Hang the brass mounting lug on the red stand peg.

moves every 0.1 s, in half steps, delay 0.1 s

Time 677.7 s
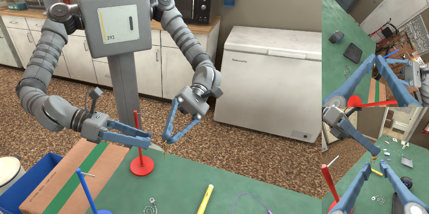C536 R489603355595530488500463407023e373602424 L501601353448525418428436526000e546608486

hold
hold
hold
hold
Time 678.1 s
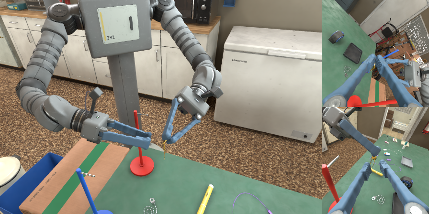C536 R489603355595530488500463407023e373602424 L501601353448525418428436526000e546608486

hold
hold
hold
hold
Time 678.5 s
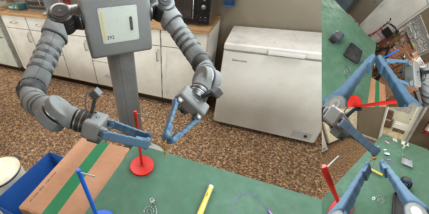C536 R489603355595530488500463407023e373602424 L501601353448525418428436526000e546608486

hold
hold
hold
hold
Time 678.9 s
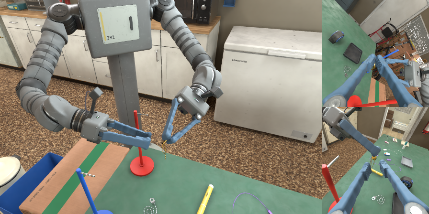C536 R489603355595530488500463407023e373602424 L501601353448525418428436526000e546608486

hold
hold
hold
hold
